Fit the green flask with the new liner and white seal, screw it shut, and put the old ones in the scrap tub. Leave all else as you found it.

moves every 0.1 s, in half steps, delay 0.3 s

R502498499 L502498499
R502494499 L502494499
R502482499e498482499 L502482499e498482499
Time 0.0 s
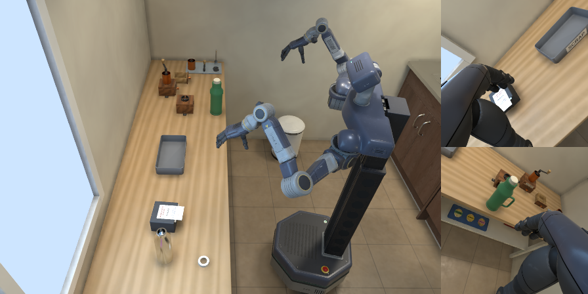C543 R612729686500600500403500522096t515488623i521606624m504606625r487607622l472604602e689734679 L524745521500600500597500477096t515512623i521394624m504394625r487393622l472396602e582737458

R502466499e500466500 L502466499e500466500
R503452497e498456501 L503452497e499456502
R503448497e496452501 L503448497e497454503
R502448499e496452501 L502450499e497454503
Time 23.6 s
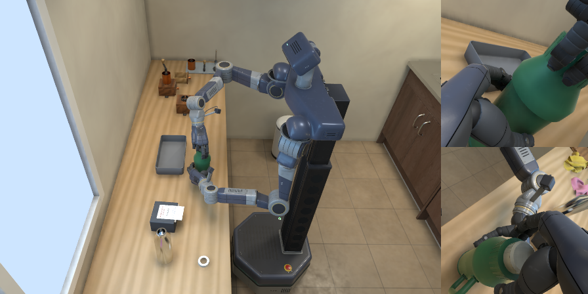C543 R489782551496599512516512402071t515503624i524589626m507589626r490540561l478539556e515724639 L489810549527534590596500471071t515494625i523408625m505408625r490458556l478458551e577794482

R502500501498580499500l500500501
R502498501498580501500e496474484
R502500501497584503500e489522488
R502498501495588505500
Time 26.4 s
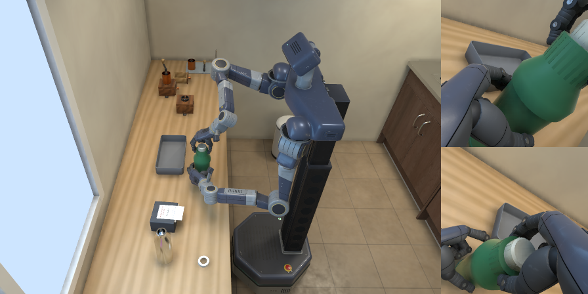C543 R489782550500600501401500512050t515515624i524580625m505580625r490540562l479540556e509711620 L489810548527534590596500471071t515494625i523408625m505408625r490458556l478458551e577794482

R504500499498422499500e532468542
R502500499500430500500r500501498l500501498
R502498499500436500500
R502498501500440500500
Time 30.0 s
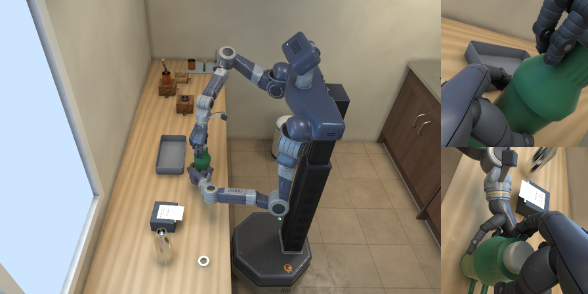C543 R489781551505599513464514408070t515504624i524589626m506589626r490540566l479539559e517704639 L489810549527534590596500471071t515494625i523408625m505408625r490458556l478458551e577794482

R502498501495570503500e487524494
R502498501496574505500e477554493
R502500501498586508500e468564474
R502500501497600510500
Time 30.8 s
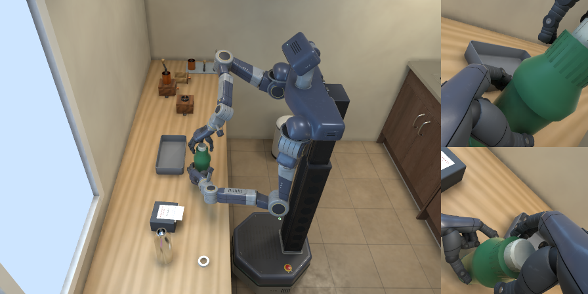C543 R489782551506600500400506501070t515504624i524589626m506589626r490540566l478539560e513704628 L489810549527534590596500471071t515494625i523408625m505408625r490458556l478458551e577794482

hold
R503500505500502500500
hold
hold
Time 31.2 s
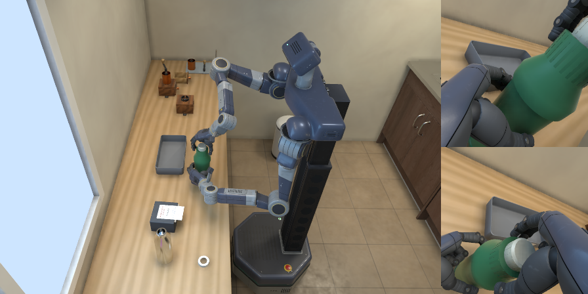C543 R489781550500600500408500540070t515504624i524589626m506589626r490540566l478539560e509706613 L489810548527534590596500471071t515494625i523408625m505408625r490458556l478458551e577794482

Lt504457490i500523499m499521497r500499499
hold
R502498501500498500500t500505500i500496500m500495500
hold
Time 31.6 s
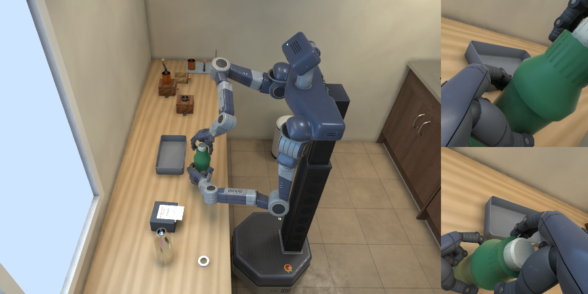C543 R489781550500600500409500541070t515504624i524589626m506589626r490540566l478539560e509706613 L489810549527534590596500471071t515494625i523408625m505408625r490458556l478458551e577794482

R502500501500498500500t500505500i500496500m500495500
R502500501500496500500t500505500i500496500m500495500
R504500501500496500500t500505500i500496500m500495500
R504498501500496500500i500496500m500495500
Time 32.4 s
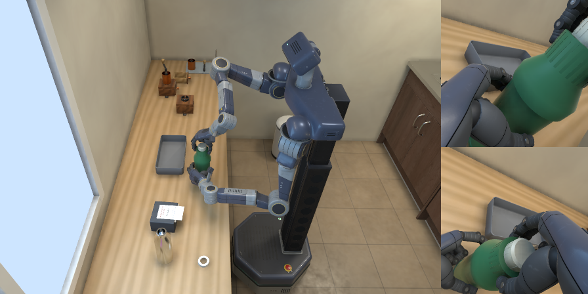C543 R489781550500600500407500537054t516512624i524582626m506581626r490540566l478539560e509706614 L489810549527534590596500471071t515494624i524408625m505408625r490457556l478458550e577794482

R502498501500478500500t503541488i498480496m500479494l501501497e505490518
R502498501500436500500t502539488r500500497
R503498503498404499500t502541487i498478496m500477494r500500497l500500498e530484594
R503498503498396499500m500478494r500500497l500500498e538484600
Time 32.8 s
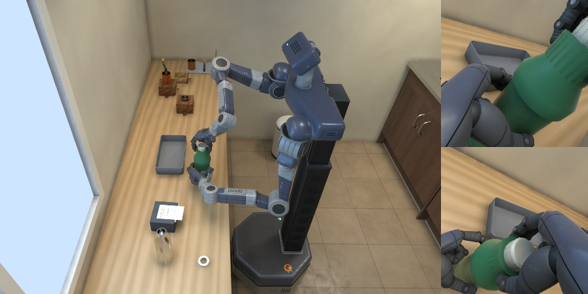C543 R489782550500600500406500534050t516515624i524580625m506580625r490540564l479540558e509706615 L489810549527534590596500471071t515494624i524408625m505408625r490457556l478458550e577794482

R503498503498402501500t503541487r500500497l500500498
R504498501498416501500e534488562
R504500499500426500500r500501497l500501498e528470535
R502500499500432500500
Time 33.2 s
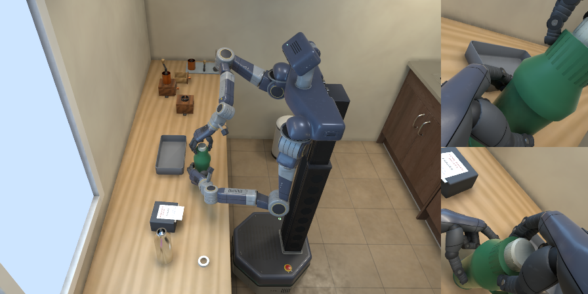C543 R489781551501600501406501466050t515515624i524580625m506580625r490540561l479540555e514702631 L489810549527534590596500471071t515494624i524408625m505408625r490457556l478458550e577794482

R502498499498440499500
R502498501498446499500r500501498l500501498e505520518
R502500501499446502500
R502498499499440502500e494574521
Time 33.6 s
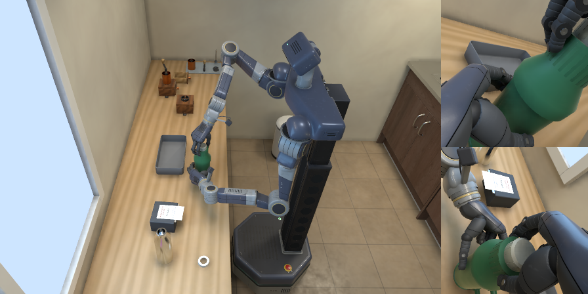C543 R489781551500600501438501422050t515515624i524580625m506580625r490541558l478541553e520698641 L489810549527534590596500471071t515494624i524408625m505408625r490457556l478458550e577794482

R502498499500432500500r500501499
R502498499500428500500
R504498499500420500500e478570475
R504498499500404500500
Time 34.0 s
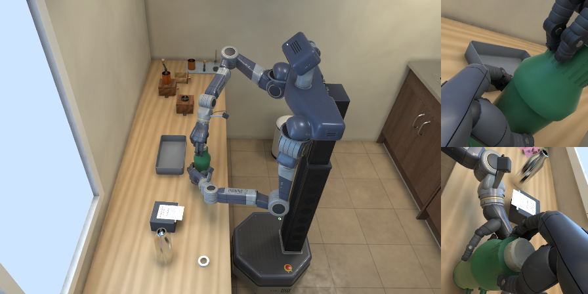C543 R489781551500600500476500403050t515515625i524579625m506580625r490542556l478542551e521707646 L489810549527534590596500471071t515494624i524408625m505408625r490457556l478458550e577794482

R503498497499392502500e460538422
R503498497499390502500e458514405
R504498499500390500500
R504498499500388500500e468496385
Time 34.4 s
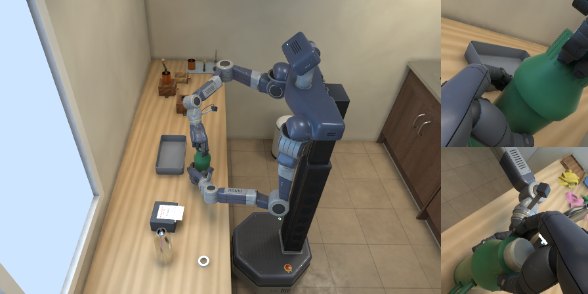C543 R489781551500600500541500409050t515515625i524579625m506580625r490542556l478542551e516723640 L489810549527534590596500471071t515494624i524408625m505408625r490457556l478458550e577794482

R504498499500410500500
R504498499502454501500
hold
hold
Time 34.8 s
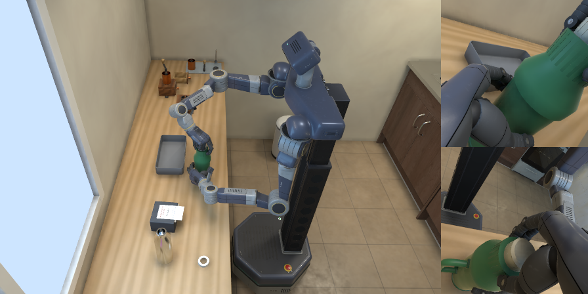C543 R489781550500600499595499468050t515515625i524579625m506579625r490542556l478542551e508725619 L489810549527534590596500471071t515494624i524408625m505409625r490457556l478458550e577793482

hold
R502498501502498501500t502524495i499488498m500488497
Rt500502500i500499500m500499500
R502500501500498500500t500499500i500501500m500501500
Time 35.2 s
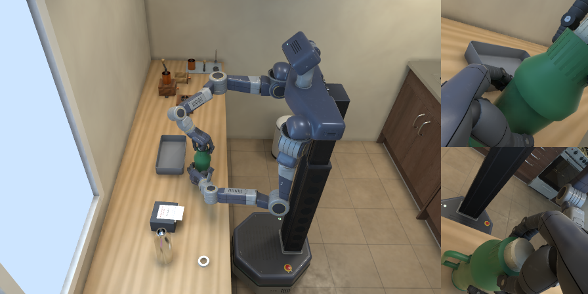C543 R489781550500600499598500479050t516515625i524579625m506579625r490542556l478542551e507725613 L489810549527534590596500471071t515494624i524409625m505409625r490457556l478458550e577793482

R504500501501504502500t500498500i500503500m500503500
R504500501504544507500t500498500i500504500m500504500e506494543
R504500501506588510500t499493499i500507500m500507500r500499502l500499501
R503498503506608510500t499490499i500508500m500508500r500499504l500499504e524486598
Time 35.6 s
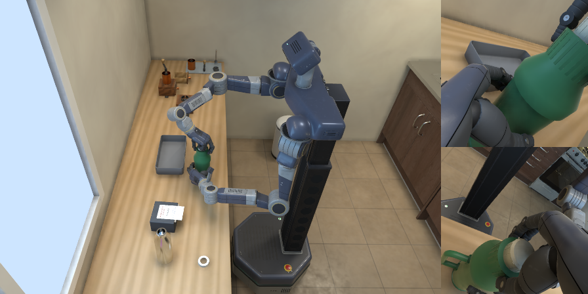C543 R489781550500600500598500480054t516511625i524580625m506581625r490542556l478542551e507725612 L489810549527534590596500471071t515494624i524408625m505409625r490457556l478458550e577793482

R501496502507612510500t499493500i499505500m500505500l501497504
R502498501509612507500t500499500r500499506l501499505e529468573
R501498498505608504500e526452553
R501498498503598503500r500499504l500500503e522432531
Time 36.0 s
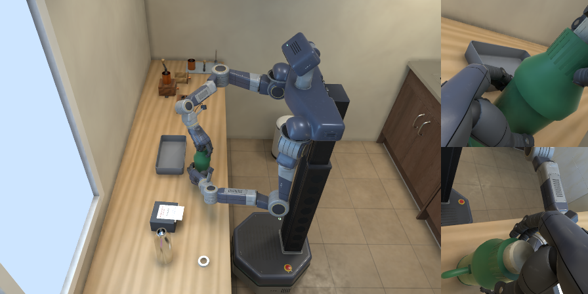C543 R489781550495600507566508425070t515503624i524588625m506589625r490541559l478541553e510723627 L489810549527534590596500471071t515494624i524408625m505409625r490457556l478458550e577794482

R502500499502590501500t500501500e518418509
R502498501500584500500r500500502l500500502
R500498500500576500500
R502498501498570499500e510436474
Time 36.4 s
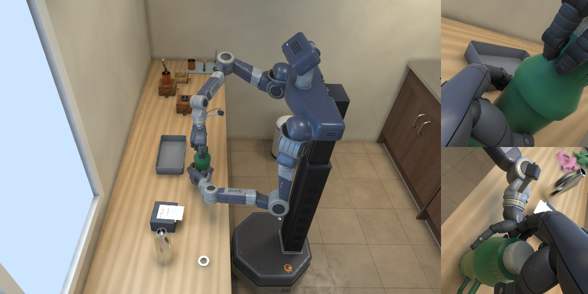C543 R489781550501599514494514401070t515504624i523589625m506589625r490540564l478539558e516712639 L489810549527534590596500471071t515494624i524408625m505409625r490457556l478458550e577794482

R502498501498570501500e504466480
R502500501497570503500e494504492
R502500501497572503500e485532496
R502498501496574505500e477554493
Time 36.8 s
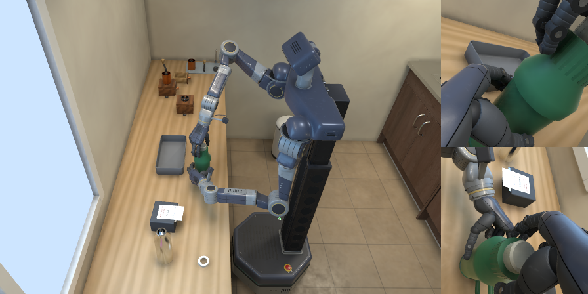C543 R489781551508599511442513420070t515504624i523589625m506589625r490540566l478539559e519694636 L489810549527534590596500471071t515494624i524408625m505409625r490457556l478458550e577794482

R502498501498586508500e468562474
R502498501497600510500
R502498501501606513500e466518409
R504500499502604513500
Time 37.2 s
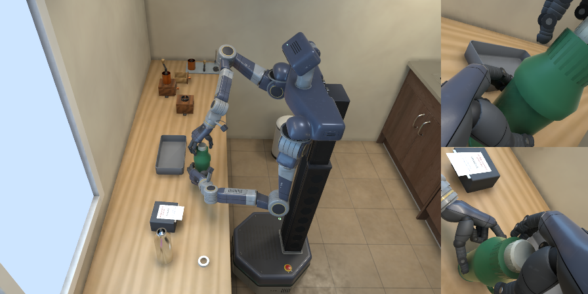C543 R489781551509600504408509463070t515504624i523589625m506589625r490540566l478539559e516700634 L489810549527534590596500471071t515494624i524408625m505409625r490457556l478458550e577794482

R506500500504568509500e483510429
R504500501503526503500 Lt505457490i498523499m500521497
hold
hold
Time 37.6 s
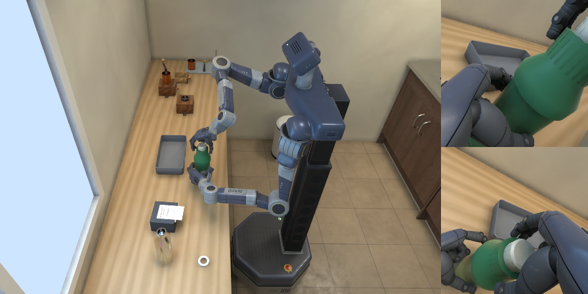C543 R489781550500600499407501535070t515504624i523589625m506589625r490540566l478539559e509707618 L489810549527534590596500471071t515494624i524408625m505409625r490457556l478458550e577794482

hold
hold
hold
R502500499
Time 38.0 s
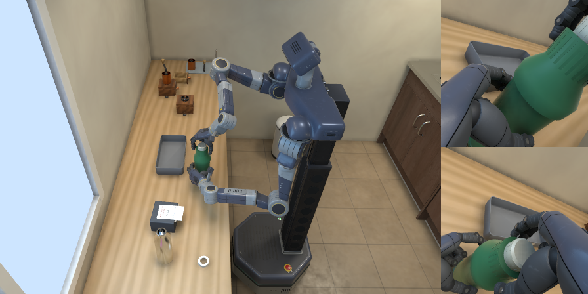C543 R489781551500600500409500541070t515504624i523589625m506589625r490540566l478539559e509707614 L489810549527534590596500471071t515494624i523408625m505409625r490457556l478458550e577794482

hold
hold
hold
R504498501500498500500t500506500i500495500m500495500
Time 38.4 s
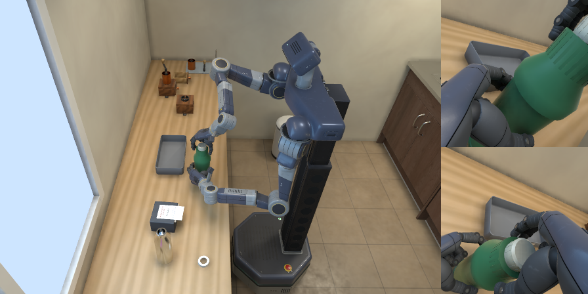C543 R489781550500600500409500540070t515504624i523589625m506589625r490540566l478539559e509707613 L489810549527534590596500471071t515494624i523408625m505409625r490457556l478458550e577794482

hold
R502498501500498500500t500506500m500495500
R502498501500496500500t500505500i500495500m500495500
Rt500505500i500495500m500495500
R502500501499496502500t500504500i500495500m500495500
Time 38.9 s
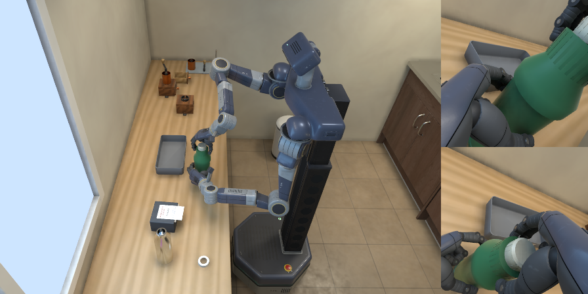C543 R489781550500600500408500539061t515509624i523585625m506585625r490540566l478539559e509707613 L489810549527534590596500471071t515494624i523408625m505409625r490457556l478458550e577794482

Rt500501500i500499500m500499500
R504500501500498500500t501516498i500493499m500493498r500500499l501500499
R504498501500496500500t502531493i499486498m500486496r500500497l501500497
R502498501500488500500t503541488i498480496m500480494
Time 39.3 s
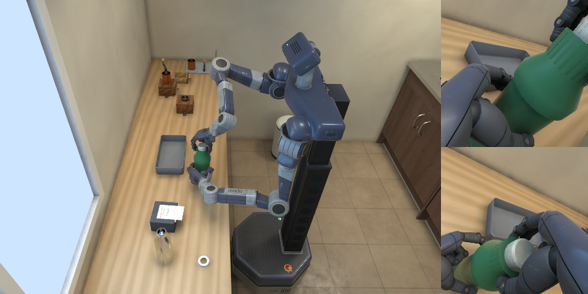C543 R489781550499600500407499537054t515512624i524581626m506581626r490540566l478539559e509707614 L489810549527534590596500471071t515494624i523408625m505409625r490457556l478458550e577794482

R502498501500454500500r500500497e510488544
R502498501498416499500t503541488i498477496m500478494r500500497l500500498
R503498503498398499500l500500498e535486604 Lt503457490
R503498503500396500500t503541487i498478496r500500497l500501498
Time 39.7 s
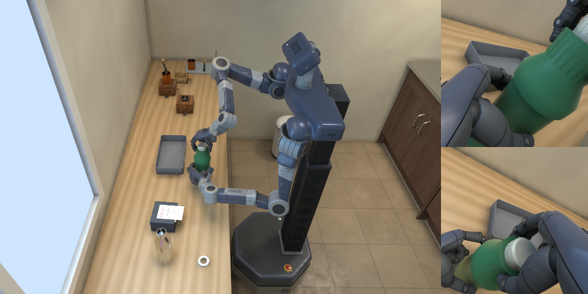C543 R489781550500600500404500528050t516515624i524580625m506581625r490540563l479540557e509706615 L489810548527534590596500471071t515494624i523408625m505409625r490457556l478458550e577794482

R504500501499410502500e537484569
R504500499498424499500r500501497l500501498e531472544
R504500499500430500500
R502500499500436500500
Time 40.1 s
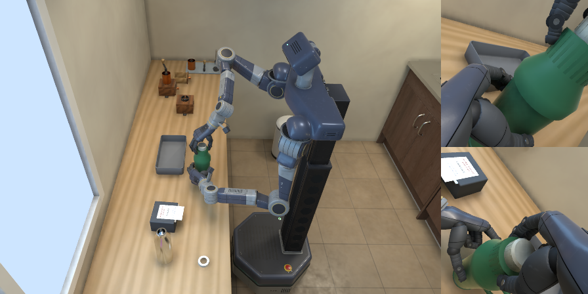C543 R489781550500600501410500456050t516515624i524579625m506580625r491540560l479540554e515703634 L489810549527534590596500471071t514494624i523408625m505409625r490457556l478458550e577794482

R500498500500442500500r499501499l500501498
R500498500500444500500e501538519
R502498499499442502500
R502496499499436502500t502542486r500501499e492576512
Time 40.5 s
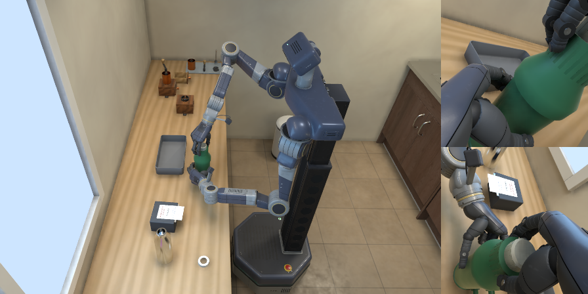C543 R489781551500600501443501418050t516515624i524579625m506580625r491541557l478541553e521699642 L489810549527534590596500471071t514494624i523408625m505408625r490457556l478458550e577794482

R504496499498428499500
R504496499498422499500
R502494499500408500500e468556451
R503494497499396502500
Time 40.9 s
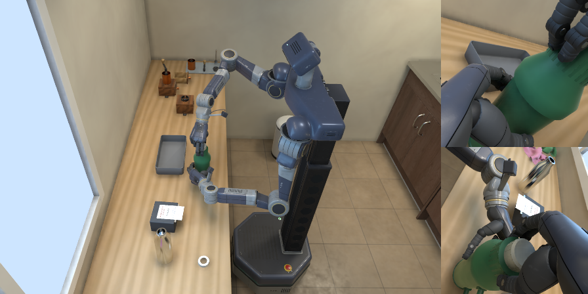C543 R489781551500600501485501401050t516515624i524579625m506580625r490542556l478542551e520711646 L489810549527534590596500471071t514494624i523408625m505408625r490457556l478458550e577794482

R503494497499390502500e456518406
R505496497500388500500
R505494497502388501500e466492384
R505494497502400501500
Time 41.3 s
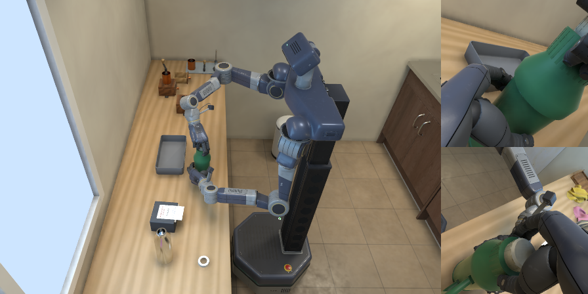C543 R489781551500600500554500416050t516515624i524579625m506580625r490542556l478542551e514725637 L489810549527534590596500471071t514494624i523408625m505408625r490457556l478458550e577794482

R504492499502440501500
R504492501
R503486503
R503486503
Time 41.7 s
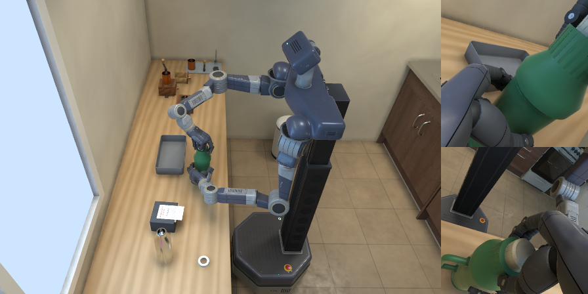C543 R489780550501600499597499475050t515515624i524579625m506580625r490542556l478542551e507725615 L489810549527534590596500471071t514494624i524408625m505409625r490457556l478458550e577793482

R501490502
Re497488495
R502498501
hold
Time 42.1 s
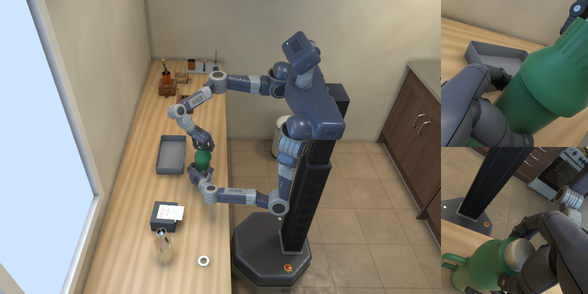C543 R489778550500600500598500479050t515515624i524579625m506580625r490542556l478542551e507724612 L489810549527534590596500471071t514494624i523408625m505408625r490457556l478458550e577793482

hold
hold
hold
Re499510496
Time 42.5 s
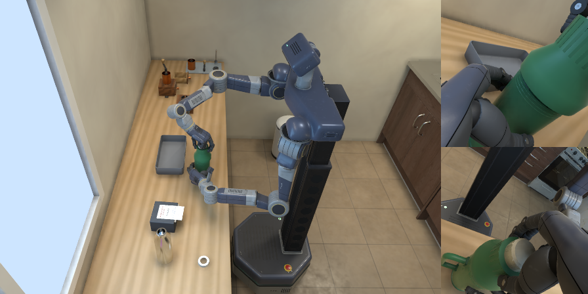C543 R489777550500600500598500479050t515515624i524579625m506580625r490542556l478542551e507722612 L489810549527534590596500471071t515494624i523408625m505408625r490457556l478458550e577795482

Re499520496
Rt504542487r500501500e501528496
R502498501500502500500 Lt502473497i499514500m500513499
R502492501500510500500 L502498501500502500500t500495500i500502500m500502500
R504484501500524500500 L502498501500504500500t500501500i500499500m500499500
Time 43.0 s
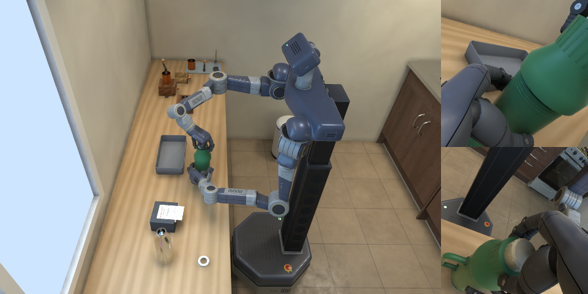C543 R489777550500600500598500479050t515515624i524579625m506580625r490542556l478542551e507724612 L489810549527534590596500471071t515494624i523408625m505408625r490457556l478458550e577795482

R503472503499540502500e505490541 Lt500502500i500498500m500498500
R503466503499552502500e508484552 L502494501500502500500t500503500i500497500m500497500
R503462503500560500500e513488558 L503484497t500506499i500494500m500494500r500501501l500501501
R504460501498562499500e517496559 L500468492t501515499i500489499m501488500r500501502l501503503
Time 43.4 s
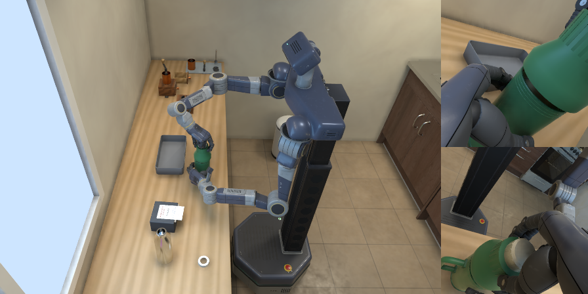C543 R489775550500600500594500466050t515515624i524579625m506580625r490543556l478542551e507726614 L489810549529534590595500469075t514497624i523406625m505407625r490457556l478458550e576793481

R502460501498564499500e519500557 L497448482500498500500t501511500r500500505l500501504
R503462505500564500500 L496432478498498501500t501505500i500497500m501495500r500501504l501502504e489486480
R503464518504562501500 L496428478493500504500i500502501m500502500r500501507l500501505
R504470537506562502500t505542486 L497428482483504508500i500503501
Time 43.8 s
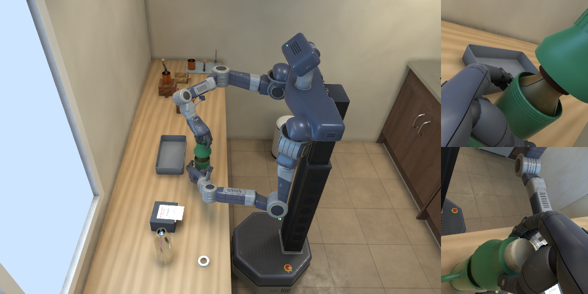C543 R489767550500600500569500428050t515515624i524579625m506580625r490543556l478542551e510724627 L488805547529534589595500469096t515508624i523397625m506397626r490458557l479460552e575794480

R506478560510562501500 L499434489471508513500r500501504l500500503
R505480578512562501500 L501440498462512518500
R505482587512562501500e564456574 L501448504452516522500l500500502
R505484591510562501500e570456568 L502450507447518525500
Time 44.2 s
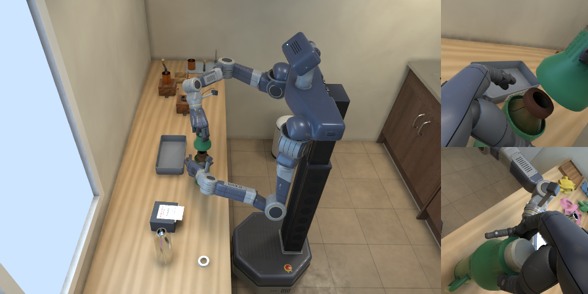C543 R489760556500600504528504404050t516515624i524579625m506580625r490543556l478542551e517720642 L487790542529544585595501468096t515509624i523397625m506397626r490459565l478461558e572791474

R505484593506562500500e578464564 L504452509445518526500
R505482593504562499500e577492559 L506458514444518528500
R505482593500562500500e580500554 L510466522446518530500
R504484595498562501500 L512476530450518531500
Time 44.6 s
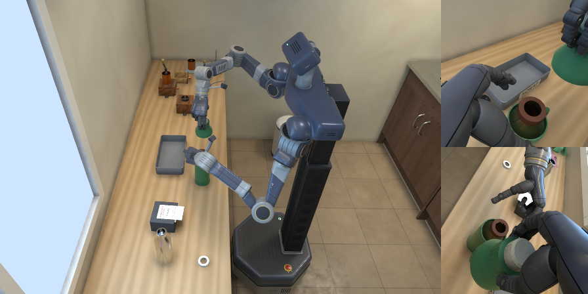C543 R490757576502599512481512403050t517515624i524580625m506580625r490543556l478542551e531711658 L487780542527576559590502456096t515509624i523398625m506397626r490460566l478461560e556780461

R506484595497562503500 L515486535452516530500r500500501
R507482593497564503500 L517494534459514528500e434440527
R507482593497564503500e580500525 L513496527471510521500e454458522
R505482591498562506500e574508519 L507498512484506512500e475476516
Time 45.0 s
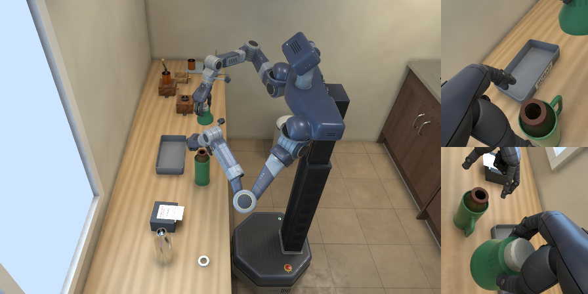C543 R490753597507599508438511423050t517515624i524580625m506580625r490543556l478542551e550709671 L488774546512597520582501443096t515509624i523398625m506397626r490460566l478461560e536763458

R506482589498562506500e571496512 L505498504495504505500
R506482589498562508500e568482503
R505484585500558508500e561476499
R506486573500550506500e544486498
